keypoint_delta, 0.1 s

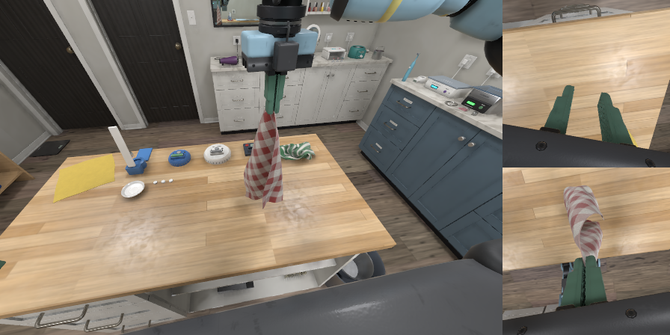R 43 165 340, 0 100 0, 97 0 24, 2. L -558 404 120, -9 98 16, -98 -12 17, 31. Base. Head -10 45. Camera 1395, 0 71 71, 100 0 0

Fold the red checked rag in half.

R501499500504500504496500496 B500500500
